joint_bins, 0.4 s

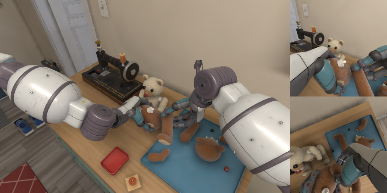R joints 125 25 -78 90 99 -86 119, 748 118 163, -39 71 -58, 44 -41 -80, 37, tips 20 29 153, 30 87 154, 6 87 154. L joints -14 126 43 136 37 -65 152, 714 188 142, 46 -42 -78, -73 -68 -7, 82, tips 14 -10 153, 29 -112 155, 5 -112 154. Torso joints 272. Base. Camera 385 -106 678, 53 50 -69, 65 -76 -6

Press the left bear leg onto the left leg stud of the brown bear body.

129 130 130 126 130 125 125 48 128 128 128 128 128 128 128 128 128 128 128 128 129 127 127 130 143 127 127 127 128 127 128 127 128 128 128 128 128 128
